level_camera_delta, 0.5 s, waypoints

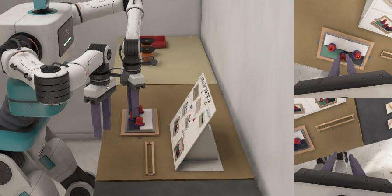R -153 711 1433, 0 100 0, -41 0 -91, 51. L -60 778 1714, 0 100 0, 43 0 -90, 21. Base. Camera 822, 0 39 92, 100 1 0

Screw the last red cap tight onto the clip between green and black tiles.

R500500500 L499500499502516501490 B500500500
